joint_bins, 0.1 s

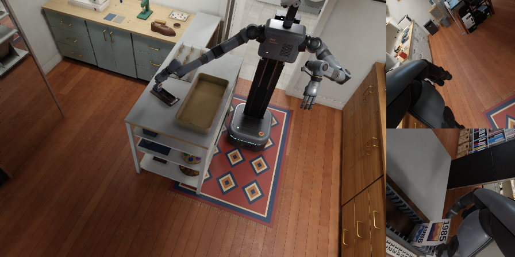R joints 21 50 14 47 10 -53 -3, 475 -807 120, -30 -41 -86, 85 -52 -5, 29, tips 18 15 124, 26 77 125, 6 44 70, -13 41 63. L joints 45 60 -23 124 54 -96 52, 570 207 380, 0 0 -100, -100 0 0, 96, tips 17 13 122, 29 -106 123, 6 -107 125, -18 -107 121. Torso joints 734. Base. Camera 1910 -186 1583, -59 -13 -79, -29 96 6

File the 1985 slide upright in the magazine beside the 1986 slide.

126 127 128 128 125 131 131 39 128 128 128 128 128 128 128 128 128 128 128 128 128 128 128 128 128 128 128 255 128 128 128 128 128 128 128 128 128 128 128 128 128 128 128 128
